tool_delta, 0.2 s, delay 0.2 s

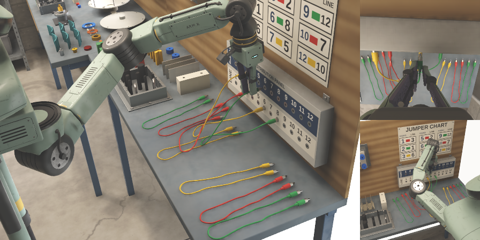R 147 637 1073, 11 99 5, 41 0 -91, 11. Base. Camera 829, -5 56 83, 100 9 0

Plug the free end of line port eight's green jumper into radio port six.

R500500500500500500489 B500500500
